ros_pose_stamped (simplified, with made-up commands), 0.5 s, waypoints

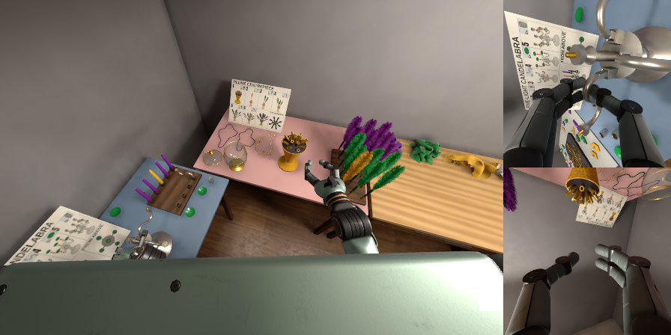R 450 -242 1177, 97 8 -25, -12 98 -17, 23, tips 0 -20 145, 12 20 147, -12 20 147. L 196 468 971, 15 73 -67, -5 -67 -74, 3, tips 0 10 145, 12 -9 146, -12 -10 146. Base. Camera 120 -1 1683, 54 -1 -84, -2 -100 0
right_pose: {position: {x: 0.4503, y: -0.2424, z: 1.1766}, orientation: {x: -0.100, y: 0.784, z: -0.029, w: 0.612}}
right_gripper: {position: 0.0233}
right_thumb: {thumb_x: 0.0000, thumb_y: -0.0205, thumb_z: 0.1451}
right_index: {index_x: 0.0115, index_y: 0.0198, index_z: 0.1468}
right_middle: {middle_x: -0.0115, middle_y: 0.0200, middle_z: 0.1466}
left_pose: {position: {x: 0.1955, y: 0.4683, z: 0.9712}, orientation: {x: -0.912, y: 0.051, z: -0.057, w: 0.403}}
left_gripper: {position: 0.0028}
left_thumb: {thumb_x: 0.0000, thumb_y: 0.0101, thumb_z: 0.1449}
left_index: {index_x: 0.0115, index_y: -0.0092, index_z: 0.1457}
left_middle: {middle_x: -0.0115, middle_y: -0.0104, middle_z: 0.1462}
base: {forward: 0.0000, left: 0.0000, turn_left: 0.000}

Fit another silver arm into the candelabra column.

right_pose: {position: {x: 0.4503, y: -0.2424, z: 1.1766}, orientation: {x: -0.100, y: 0.784, z: -0.028, w: 0.612}}
right_gripper: {position: 0.0239}
right_thumb: {thumb_x: 0.0000, thumb_y: -0.0212, thumb_z: 0.1450}
right_middle: {middle_x: -0.0115, middle_y: 0.0199, middle_z: 0.1465}
left_pose: {position: {x: 0.1945, y: 0.4666, z: 0.9876}, orientation: {x: -0.912, y: 0.050, z: -0.058, w: 0.404}}
left_gripper: {position: 0.0000}
left_thumb: {thumb_x: 0.0000, thumb_y: -0.0125, thumb_z: 0.1330}
left_index: {index_x: 0.0115, index_y: 0.0077, index_z: 0.1378}
left_middle: {middle_x: -0.0115, middle_y: 0.0084, middle_z: 0.1373}
base: {forward: 0.0000, left: 0.0001, turn_left: 0.000}
